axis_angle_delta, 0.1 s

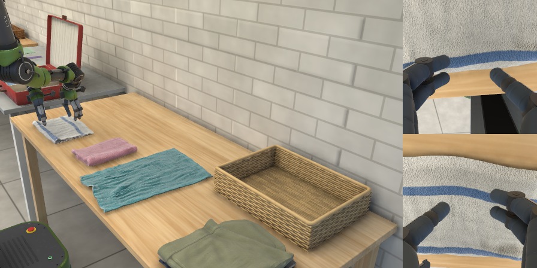R 413 46 69, 7 0 -100, 17 -99 1, 48, tips 0 -33 145, 12 32 146, -12 32 146. L 281 81 66, 11 0 -99, -21 -98 -2, 48, tips 0 33 146, 12 -32 146, -12 -32 146. Base. Camera -263 -1723 777, 59 70 -41, 77 -64 2

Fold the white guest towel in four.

right position: 0.5 1.0 -1.4; rotation: 0.13 0.37 -0.92 6.5; gripper: 4.8; thumb: 0.0 0.0 0.0; index: 0.0 0.0 0.0; middle: 0.0 0.0 0.0
left position: 0.0 -0.9 -1.1; rotation: -0.13 0.41 0.90 7.2; thumb: 0.0 0.0 0.0; index: 0.0 0.0 0.0; middle: 0.0 0.0 0.0
base: 0.0 0.0 0.0
